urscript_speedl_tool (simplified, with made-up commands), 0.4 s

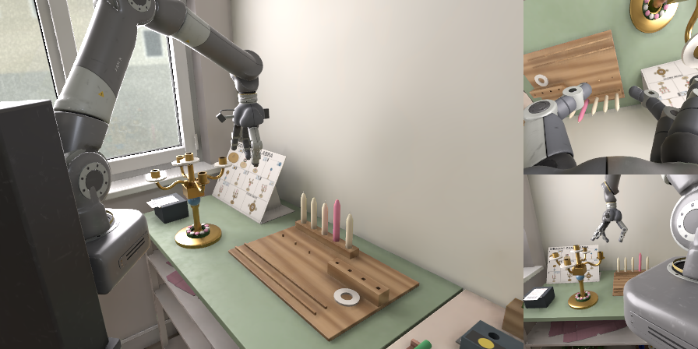R -48 319 1102, 0 100 -2, -29 2 96, 62, tips 0 -44 172, 30 123 158, 0 41 174, -30 124 157. Base. Camera 1405, -2 33 95, 100 5 0

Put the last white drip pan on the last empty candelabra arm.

speedl(in_tool([-0.074, -0.188, 0.111, 0.00, -0.01, -0.26]), a=5)
rq_move(144)
set_thumb([0.000, 0.000, 0.000])
set_index([0.000, 0.000, 0.000])
set_middle([0.000, 0.000, 0.000])
set_ring([0.000, 0.002, -0.003])
set_base([0.000, 0.000, 0.000])
